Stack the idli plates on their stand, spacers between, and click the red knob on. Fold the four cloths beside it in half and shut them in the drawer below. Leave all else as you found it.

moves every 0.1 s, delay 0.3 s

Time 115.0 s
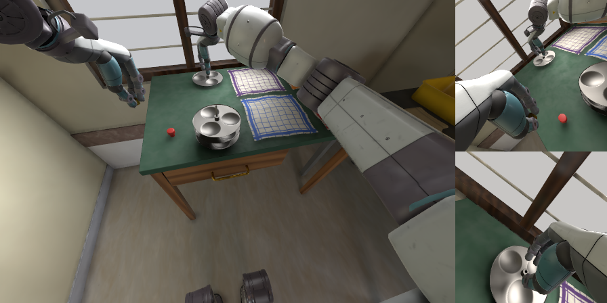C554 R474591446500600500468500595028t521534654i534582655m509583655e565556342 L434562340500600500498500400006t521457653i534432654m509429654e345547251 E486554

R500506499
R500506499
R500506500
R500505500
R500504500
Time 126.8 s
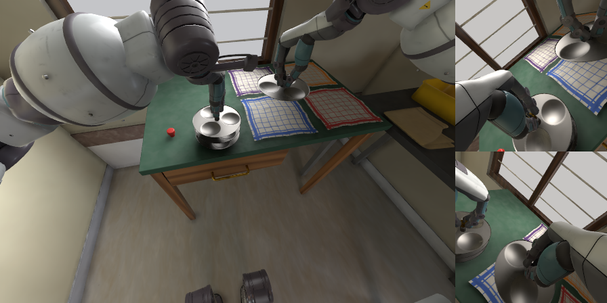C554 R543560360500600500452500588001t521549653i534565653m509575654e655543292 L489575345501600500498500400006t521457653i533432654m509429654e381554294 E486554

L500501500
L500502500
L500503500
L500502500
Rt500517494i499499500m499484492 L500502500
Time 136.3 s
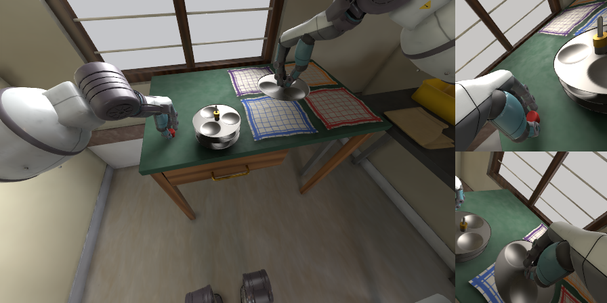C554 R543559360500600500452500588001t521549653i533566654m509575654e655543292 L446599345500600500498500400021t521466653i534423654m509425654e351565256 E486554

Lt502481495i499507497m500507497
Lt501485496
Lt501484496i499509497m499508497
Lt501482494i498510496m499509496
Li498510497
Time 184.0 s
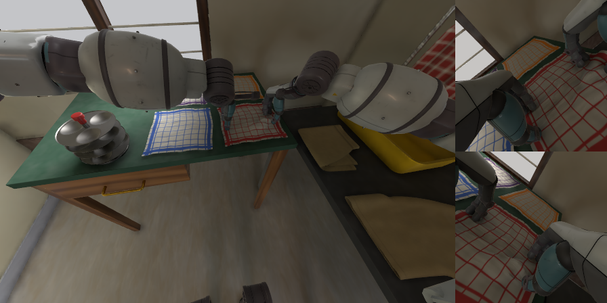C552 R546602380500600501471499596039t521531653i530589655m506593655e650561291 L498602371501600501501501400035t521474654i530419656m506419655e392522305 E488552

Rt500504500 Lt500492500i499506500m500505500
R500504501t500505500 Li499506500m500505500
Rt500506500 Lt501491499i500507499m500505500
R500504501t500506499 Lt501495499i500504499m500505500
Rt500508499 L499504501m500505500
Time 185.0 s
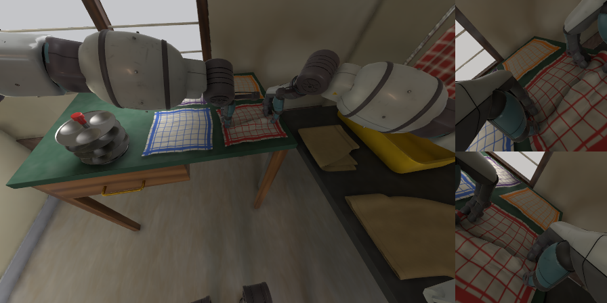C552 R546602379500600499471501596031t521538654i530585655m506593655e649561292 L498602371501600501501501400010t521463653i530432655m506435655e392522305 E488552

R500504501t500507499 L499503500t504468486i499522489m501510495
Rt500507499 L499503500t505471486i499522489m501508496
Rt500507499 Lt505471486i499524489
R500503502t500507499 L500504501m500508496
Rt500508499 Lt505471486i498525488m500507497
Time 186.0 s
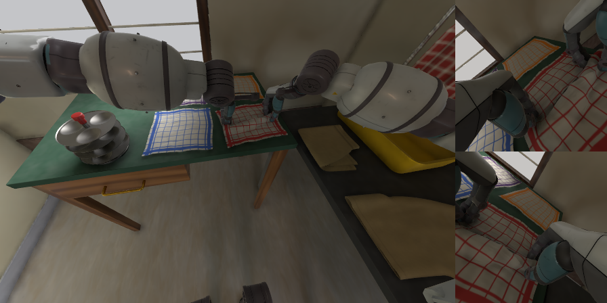C552 R546602379500600499471501596021t521548654i530585655m506593655e649561292 L498603371501600501501501400000t521450651i530439654m506445651e392522305 E488552

Rt502520492i499487497m500493498 Li498526487
R500503500t502517493i499487496m500493498
Lt506466484
hold
Ri500489497
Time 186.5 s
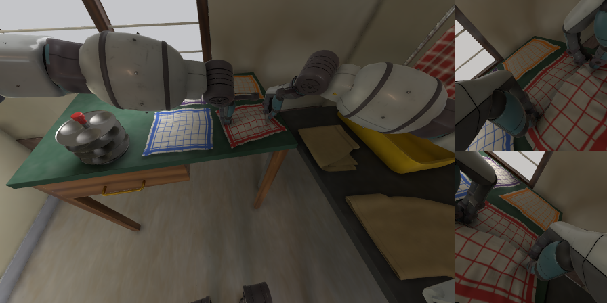C552 R546602380500600500471500596001t522562650i530580654m506587653e649561292 L498603371501600501501501400000t521450651i530441654m505447651e392522305 E488552

hold
Rm500499500
hold
hold
R501503500
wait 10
L500501501t506468485i498522489m501503498
L500500501t503488495i499503498m500489502
R501502500 L501497501t501518502i501476502m498468505
L501493501500500501500t501532502i500466501m500459504
L500490500t500533502m501474501
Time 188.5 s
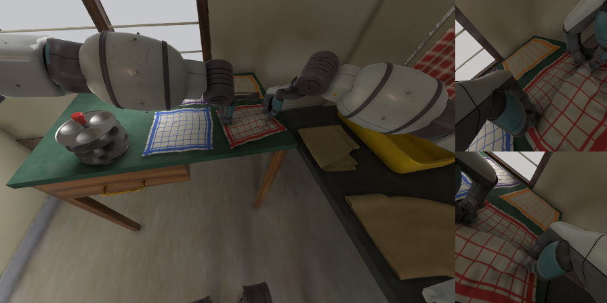C552 R546602380500600500471500596000t523563650i530581654m506584653e650561291 L498603371501600501501501400000t521450651i530440654m505446651e392522305 E488552

L500489500t500519500i499481499m502484499
L500490500499500500500
L500492501i500496499
L500494501
L500496500
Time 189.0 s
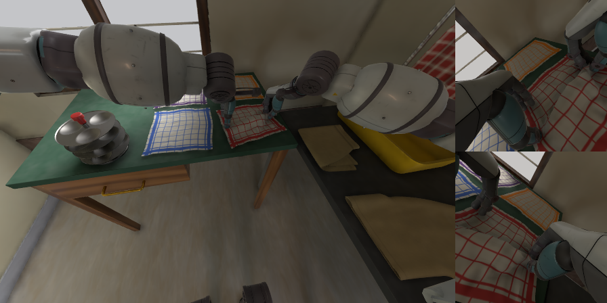C552 R546602379500600500471500596000t523563650i530581654m506584653e650561291 L498599371500600501501501400055t521481653i530405655m505405654e392520305 E488552

hold
hold
hold
hold
hold
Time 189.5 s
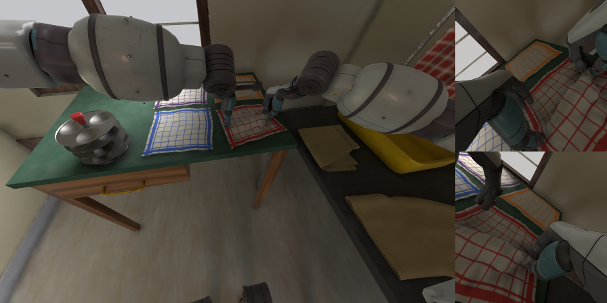C552 R546602379500600500471500596000t523563650i530581654m506584653e650561291 L498596371500600500501500400062t521483653i530401654m506401654e392519304 E488552

L501501500500499500500t500497500i500503500m500503500
L502502499t500493500m500502500e503495501
L503503497500498500500t500498500i500501500m500501500e504498502
L504503496500497500500t500497500i500502500m500501500e505502503
Rm500499500 L504506495500496500500t500501500i500501500e507503504
L504506495501496500500
Rt501511495 L503507495501497500500
L502507497500498500500
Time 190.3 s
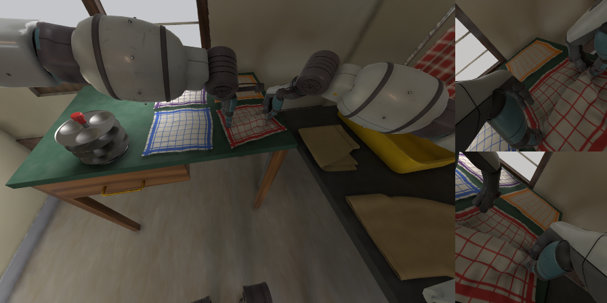C552 R546602379500600500471500596000t523563650i530581654m506584653e650561291 L499597370500600500504500400055t522479653i530403654m506403654e393518305 E488552

L501507499
L501507501
L500505501
L500504500
R500502500 L500502500
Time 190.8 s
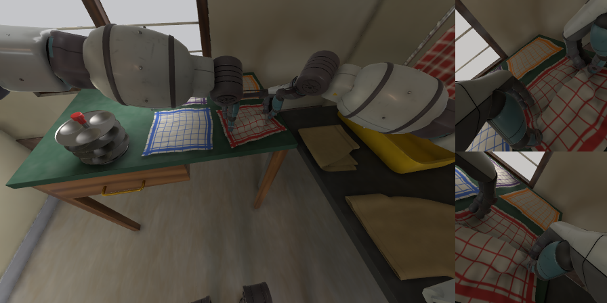C552 R546602379500600500471500596000t523563650i530581654m506584653e650561291 L500600368500600501509501400055t521480653i530404654m506404654e395520306 E488552

hold
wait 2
L500501500
L500503500
L500504501
L500504501
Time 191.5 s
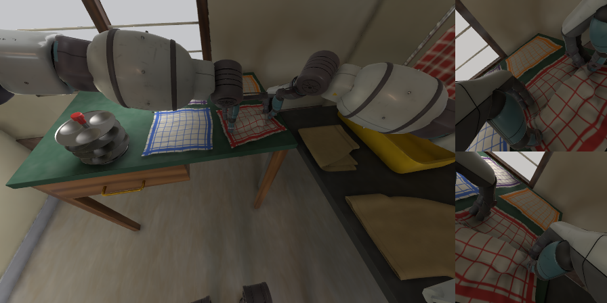C552 R546602379500600500471500596000t523563650i530581654m506584653e649561291 L500602368500600501509501400055t521480653i530404654m506404654e395521307 E488552

L500505500
hold
L500504500
hold
Lt500500501
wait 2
Lt500498500i500502500m500503500
L500504500500499501500t500495500i500505500m500505500
L500503501
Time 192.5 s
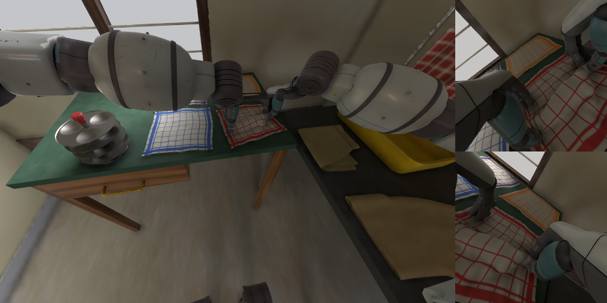C552 R546602379500600500471500596000t523563650i530581654m506584653e649561291 L500602368500600500509500400055t521480653i530404654m506404654e395522307 E488552

L500503501500500500500t500495500i500505500m500505500
Li500505500m500505500
Lt501494499m500505500
L500504500t500494499i500505500m500505500
Lt500494500i500505500m500505500
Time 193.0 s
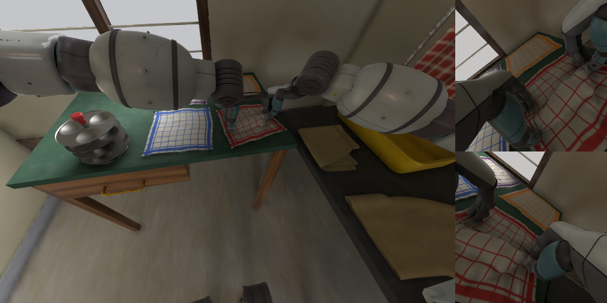C552 R546602379500600500471500596000t523563650i530581654m506584653e649561291 L500602368500600499510499400048t521478654i530409655m506410654e396522307 E488552

Li500505500m500505500
Lt500495500i500506500m500505500
L500503500t500494500i500506500m500505500
Lt500494500i500506500m500505500
L500504500t500494499i500507499m500505500
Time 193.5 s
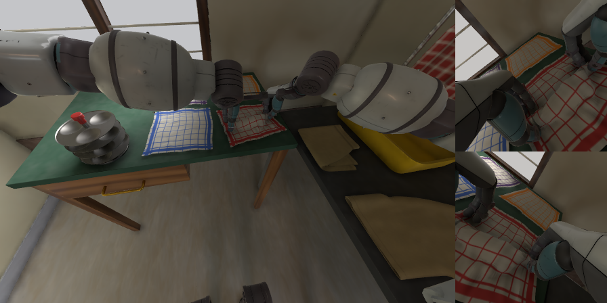C552 R546602379500600500471500596000t523563650i530581654m506584653e649561291 L500602368500600500510500400036t521473654i530414655m506418654e396522307 E488552

Lt500494500i500508499m500505500
Lt500495500i500508499m500505500
Lt500496500i500508499m500505500
Lt500495500i500507500m500505500
Lt500495500i500505500m500505500
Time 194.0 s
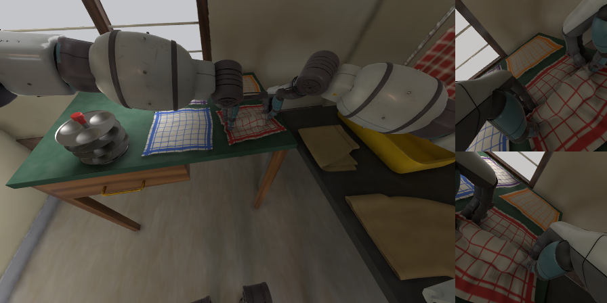C552 R546602379500600500471500596000t523563650i530581654m506584653e649561291 L500602369500600500510500400022t521465653i530418655m506426654e396522307 E488552

L500503500t500494500i500506500m500505500
Lt500494500i500502500m500505500
L500504499t500494500i500502499m500505500
Lt500494500m500505500
Lt500493500
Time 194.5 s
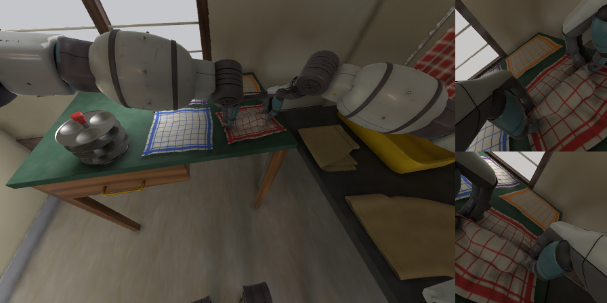C552 R546602379500600500471500596000t523563650i530581654m506584653e649561291 L500602369500600500510500400007t521458654i530426656m506434655e396522307 E488552

Lt500496498i500504499m500501499
Lt501492497i500507499m500503498
Lt501489497i500508499m500504498
Lt501489497
hold
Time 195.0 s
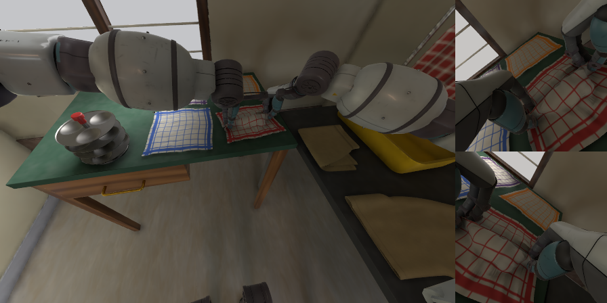C552 R546602380500600500471500596000t523563650i530581654m506584653e649561291 L500602368500600499510500400000t521453654i530430654m506438655e396522307 E488552

Rt501512494i500487496m500499499 Lt501486495i499507497m501505497
Rt501513494 L500502501t502479492i499511495m501507496
L500501501t503475490i499513494m501509496
R500501500m500499500 L500500501
R500500500
R500498501 L500497501
R500495501 L499494502
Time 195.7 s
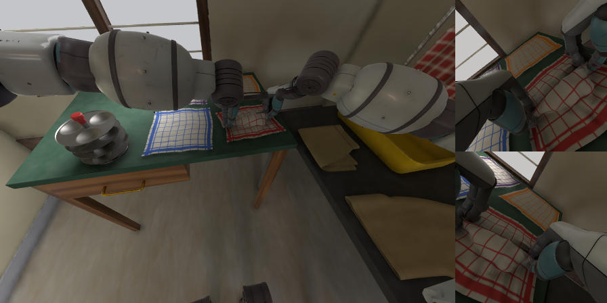C552 R546602379500600500471500596000t523564650i530581654m506584652e649561291 L500602368500600499510499400000t522451653i529433654m506439655e396522307 E488552

R500490501 L499490503
R500486501500499500500 L499486504500501500500
R500483502 L499483504
R500482502 L498483504e500488498
R499482502500499500500 L498484504
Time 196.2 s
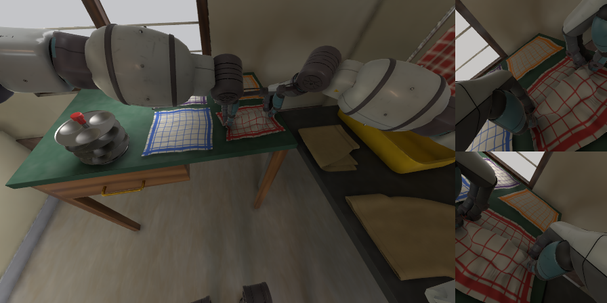C552 R546599380500600499471501596000t523564650i530581654m506583652e649560292 L500599369500600499509500400000t522451653i529433654m506440655e395521306 E488552

R499483503 L498483505500501500500
R499484502 L498483504
R500483502500499500500 L499482505
R500482502 L499483504e500489498
R500482502 L499483504500501500500e500488498
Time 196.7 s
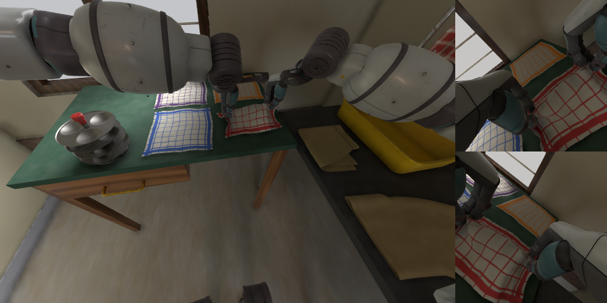C552 R546590381500600500470500595000t523564650i530581654m506583652e648558294 L499590372500600499508499400000t522451653i529433654m506440655e395516305 E488552

R499482503 L498482505
R499483502500499500500 L498484504500501500500
R499483503 L498482505
R500484502 L499483504
R500485502500499499500 L499485503
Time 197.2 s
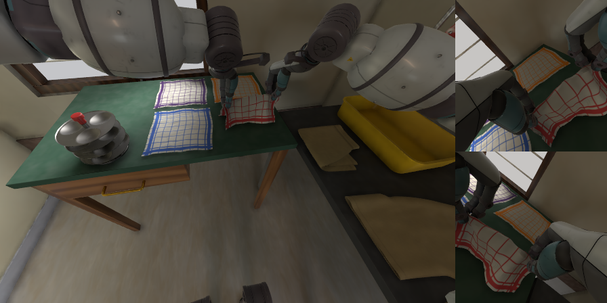C552 R545580382500600500469500595000t523564650i530581654m506583652e647556296 L498581374500600499507499400000t522451653i529433654m506440655e394511304 E488552

R500487501 L499489503
R500491501 L499492503500501500500e499494498
R500495501 L500495501e499494498
L500497500
hold
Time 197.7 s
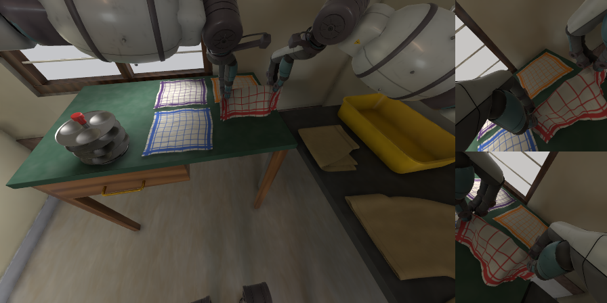C552 R545572383501600500467500594000t523564650i530581654m506583652e646554298 L498573376500600500506500400000t522451653i529433654m506440655e394508303 E488552

hold
hold
hold
hold
hold
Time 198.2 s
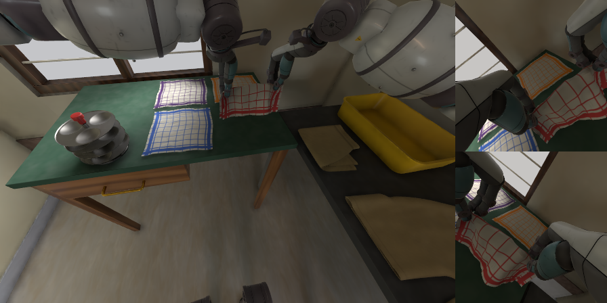C552 R545571383501600500467500594000t523564650i530581654m506583652e645553299 L498572376500600500506500400000t522451653i529433654m506440655e394506303 E488552

hold
hold
hold
hold
hold
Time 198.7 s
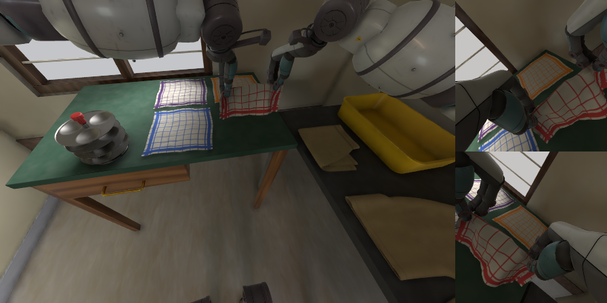C552 R545571383501600500467500594000t523564650i530581654m506583652e645553299 L498572376500600500506500400000t522451653i529433654m506440655e394506303 E488552

hold
R501502500 L500502500
R501505499 L500505500
R501510498500500501500 L500510499
R501513497 L500513497501500500500
R502515496 L500515496
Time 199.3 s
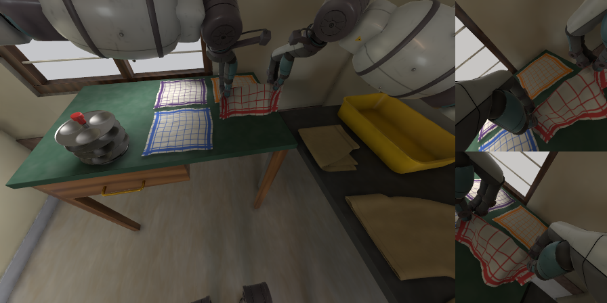C552 R545572383501600500467500594000t523564650i530581654m506583652e645553299 L498572376500600500506500400000t522451653i529433654m506440655e394506303 E488552

R502515494 L501516495
R503515492501500500500 L501516492501500500500
R503514490503500501500 L501514490502500501500e499503501
R503513488504500501500 L502512488503500501500
R503512487504500501500 L503511487504500501500
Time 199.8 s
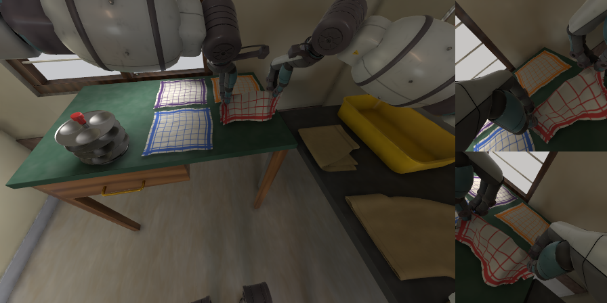C552 R546579381500600500467500594000t523564650i530581654m506583652e648555296 L498579374500600500506500400000t522451653i529433654m506440655e393510303 E488552

R503512487504500501500 L502512487504500501500
R503511487503500501500 L502512488504500501500
R503512487503500501500 L502512487503500500500
R503511487504500501500 L502511487503500500500e502503501
R503512487503500501500 L502511487504500501500e501501501
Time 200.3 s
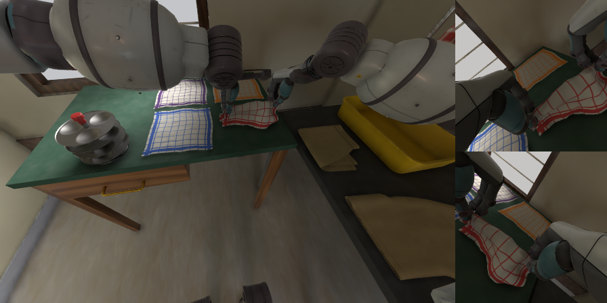C552 R547586375499600507467493594000t523564650i530581654m506583652e653555288 L499586369498600507506507400000t522451653i529433654m506440655e393513304 E488552

R503511487503500501500 L503511486504500501500e503502502
R503512487503500501500 L503512487503500501500e504507503
R503512487504500500500 L502512488503500501500e504508503
R503512487504500501500 L502511487504500501500e504507503
R503512486504500501500e509492485 L502511486504500501500e505506502
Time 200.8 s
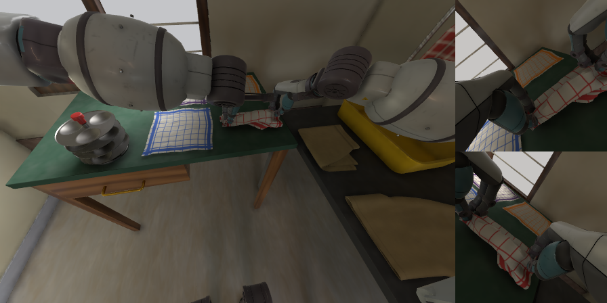C552 R548591368497599513467487593000t522564650i530580654m506583652e659554279 L500592362498599514506514401000t522451653i529433654m506440655e393515304 E488552

R504510486504501501500 L503510485504500501500e503507503
R503508486504500501500 L502509485504500501500e505505503
R503508486503500501500 L502507486503500501500
R503505489503500501500 L502504489503500501500
R502503491 L502503491
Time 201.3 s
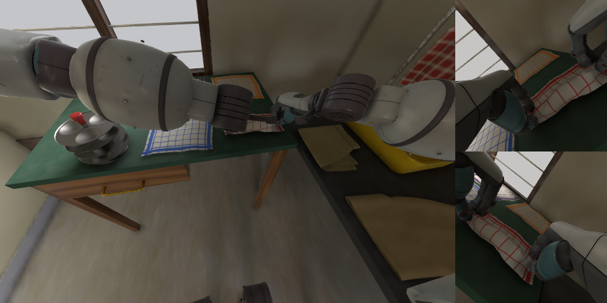C552 R550597361496598520467479592000t522564650i530580654m506583652e663550271 L502597355496598521505521402000t522451653i529433654m506439655e395519306 E488552

R502501494501500500500 L501502494501500500500
L500501497
hold
hold
L500500500
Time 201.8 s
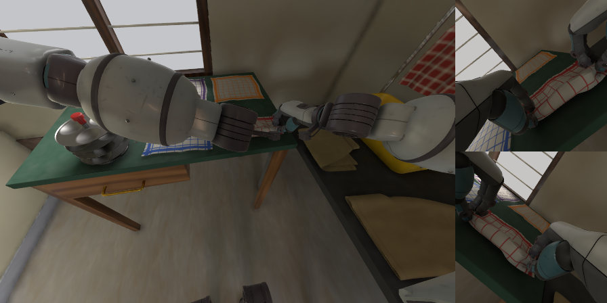C552 R551600356495597525467475591000t522564650i530580654m506583652e666547266 L503600350495597525505526403000t522451653i529433654m506439655e396521307 E488552

R500500500t501512495 Lm500508496
Rt501501498i499492498m500501500 Lt501487495i500505497m500499498
Rt499480503i499501500m500503501 Lt500506499i501491500m500485500
Rt500470503i500507501m500505502 Lt500520501i501481501m501479501
Rt499468503i500509501 Lt500524501i500480501m500477500
Rt499481501 Lt500516501i500488501
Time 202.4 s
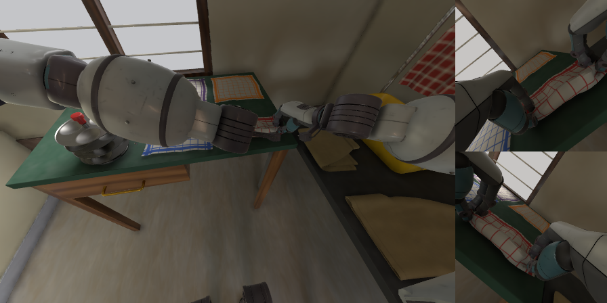C552 R551600356495597525467475591000t522562650i530580654m506584652e666547266 L503600349495597525505526403000t522450653i529432654m505437654e396521307 E488552

Lt500506500i500496500m500493500
Lt500501500
hold
hold
hold
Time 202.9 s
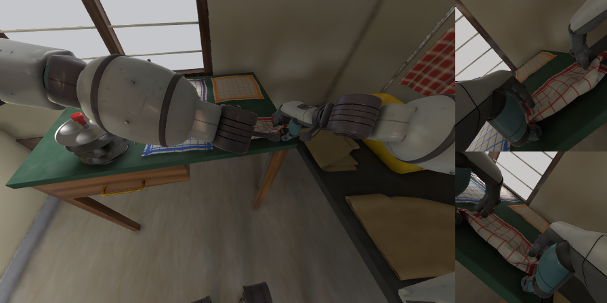C552 R551600356495597525467475591039t521529653i530588654m506588654e666547266 L503600349495597525505526403040t522473653i530412655m506412655e396521307 E488552

Rt500499500
R500499500 L500499500
Rt501498500
Rt500499500
hold
R500499500t500501500 L500499500
R501498498 L500498498
R501497496 L501497496
R501495494 L501495494
R501492493 L502492492e502492500
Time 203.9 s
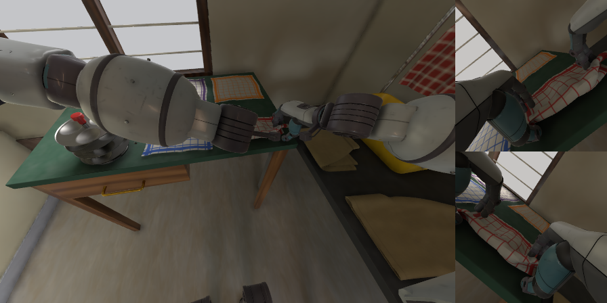C552 R551600356495597525467475591040t521527653i530588654m506588654e666547266 L503599349495597525505526403040t522472653i530412655m506412655e396521307 E488552

R502490493 L502490493
R501488494499500500500 L502488494498500500500
R501487498497500499500 L500487498497500500500
R500486502495500499500 L499486501496500500500
R499486503495500499500 L499486503495500499500e497490496
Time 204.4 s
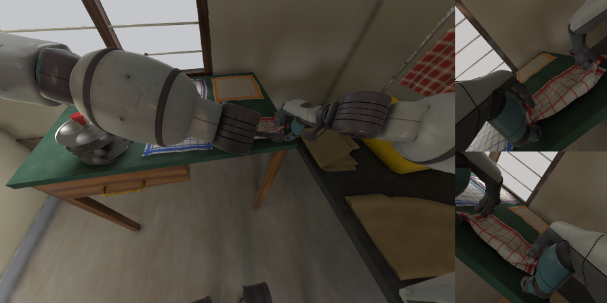C552 R552596353495597525467475591040t521528653i530588654m506588654e667544264 L503596346495597526505526404040t522472653i530412655m506412655e397519307 E488552

R499486503495500499500 L500485503495500499500e496489496
R499487503496500499500 L500486503496500499500e496491496
R499488503497500499500 L500488503497500499500
R500492502 L499493502497500499500
R500496501498500500500 L499497501
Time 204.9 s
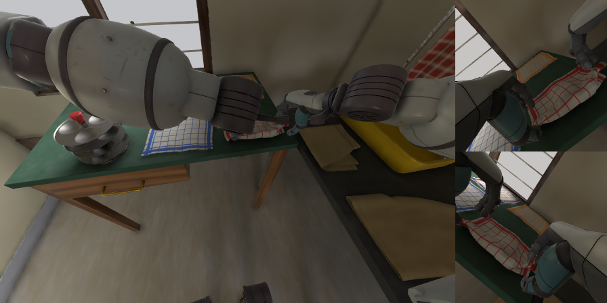C552 R552588352496598518467482593040t521528653i530588654m506588654e666544266 L504588346496598518505518402040t522472653i530412655m506412655e395513305 E488552

L500497501499500500500
hold
hold
hold
Rt500496500i500504500m500504500 L500501500500499499500t500503500i500497500m500497500
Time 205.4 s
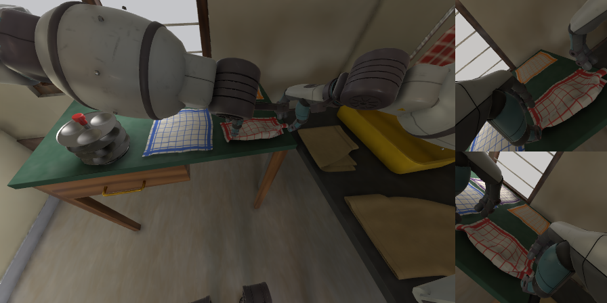C552 R552586354497599514467486593040t521528653i530588654m506588654e665545269 L503586347497599514505514401040t522472653i530412655m506412655e394513304 E488552

R499501501499501500500t500495500i500505500m500505500 L501502501t500505500i500495500m500495500
R497502502498501501500 L501503502499499498500i500496500
R496502503497502502500 L502504502498498497500
R497502503497502503500 L501504503498498496500
R497503503497502503500 L502504503498498496500
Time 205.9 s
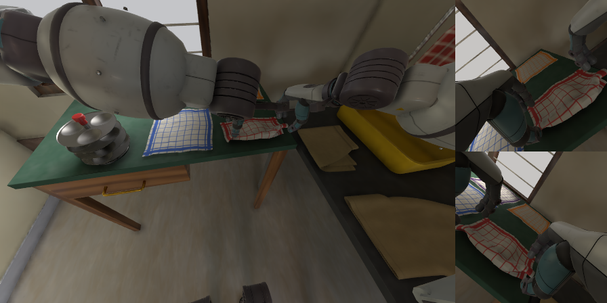C552 R551586354497599513468487594047t521524653i530592654m506592654e665545269 L504586347498599514506514401047t522476653i530408655m506408655e394513304 E488552

R496503503497502502500 L502504502498498496500
R496503503497502502500 L503505502498498496500
R496503504497502503500 L502505503498497496500
R496503503497502503500 L501505502498497497500
R496503503497502502500 L501505502498498497500e498505500
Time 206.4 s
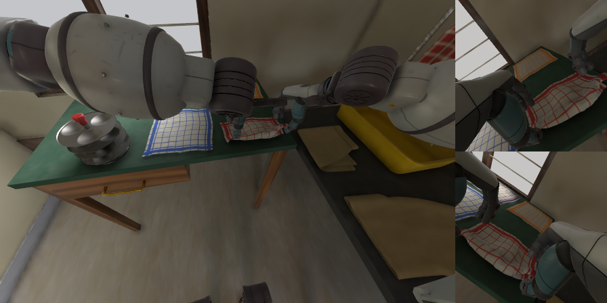C552 R549588355492599507472491595049t521523653i530593654m506593654e663548272 L505589348504599510511509401050t522477653i530407655m506407655e392517304 E488552

R497503503497502502500 L502505502498498496500e499505500
R497503503497503502500 L501505503498498496500e496506499
R497502503497503503500 L501504502498498496500e497507499
R497504502497502503500 L501505501498498496500e497507499
R498504502497502502500 L501505501499498497500
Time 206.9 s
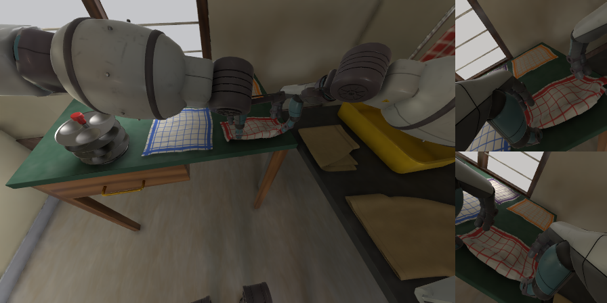C552 R547588356488599502476495597049t521523653i530593654m506593654e662550275 L506590349511599506516504401050t522477653i530407655m506407655e392520304 E488552

R498503501497502502500 L501505502499498497500
R498504501498501502500 L501506501
R498504502 L501506501
R498505502 L501506501
R498505501 L501506501
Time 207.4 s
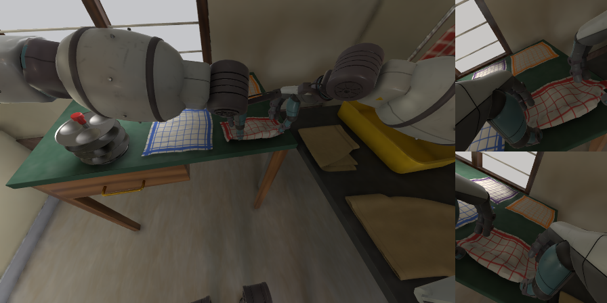C552 R545590357483599497480500598049t521523653i530593654m506593654e660551277 L507593350517599504520500402050t522477653i530407655m506407655e390523304 E488552

R498505501 L501506501
R499505500 L501506500
R500505500 L500506500
R500505500 L500506500
R500506500 L500505500
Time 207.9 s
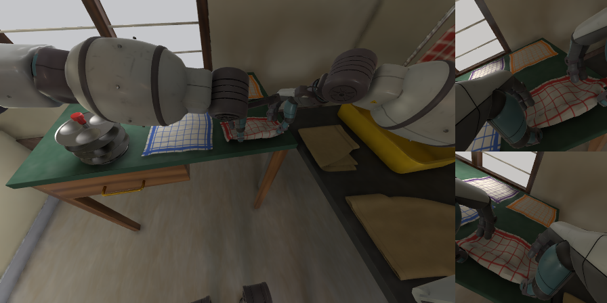C552 R544593358483598497480500598049t521523653i530593654m506593654e660553278 L508596350517599504520501402050t522477653i530407655m506407655e391526304 E488552

R499506500 L500506500
R500505500 L500506500e502500501
R500505500 L500505500
R500504500 L500504500
R500503500 L500504500
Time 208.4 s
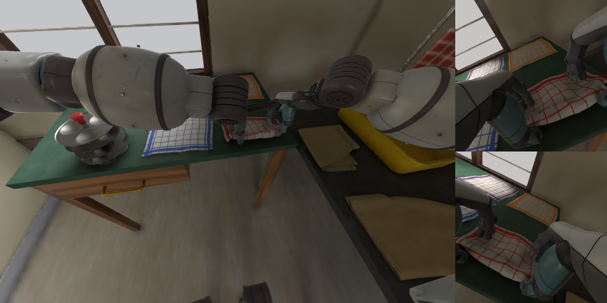C552 R544596358483598497480500598049t521523653i530593654m506593654e660554277 L508599350517599504520500402050t522477653i530407655m506407655e391528305 E488552

hold
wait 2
Rt500504500i500498500m500497500 Lt500496500i500503500m500503500
Rt500506500i500495500m500495500 Lt500494500i500505500m500505500
Rm500495500 Lt500494500i500505500m500505500
Rt500504500i500495500m500495500 Lt500496500i500505500m500506500
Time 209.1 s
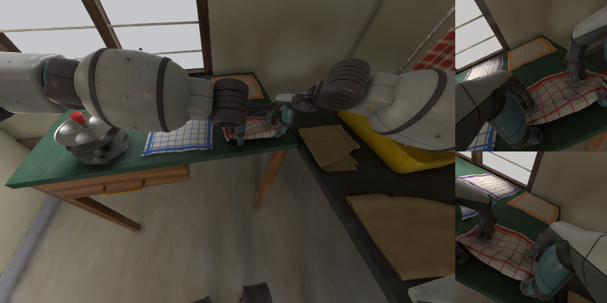C552 R544597358483598497480500598049t521523653i530593654m506593654e660554277 L508601350517599504520501402050t522477653i530407655m506407655e391528305 E488552

Rt500503500i500496500m500495500 Lt500496500i500505500m500506500
Rt500503500i500496500m500495500 Lt500496500i500505500m500506500
Rt500503500i500495500m500495500 Lt500496500i500505500m500506500
Rt500503500i500496500m500495500 Lt499496500i500505500m500506500
Rt500503500i500495500m500495500 Lt499496500i500505500m500506500
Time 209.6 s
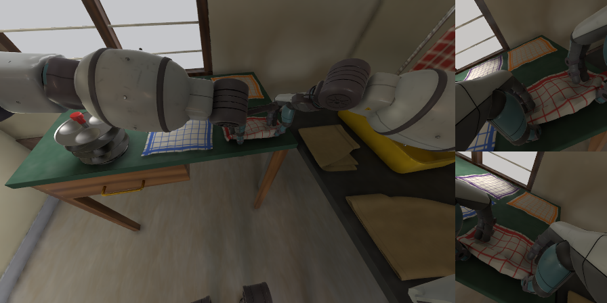C552 R544597358483598497480500598035t522530653i530586654m506585654e660554277 L508601350517599504520501402034t522470653i530415655m506415655e392528305 E488552

Rt500504500i500495500m500495500 Lt500496500i500505500m500506500
Rt500504500i500495500m500495500 Lt500495500i500505500m500506500
Rt500504500i500495500m500495500 Lt500495500i500505500m500506500
Rt500504500i500495500m500495500 Lt500495500i500506500m500506500
Rt499504500i500495500m500495500 Lt500495500i500506500m500506500
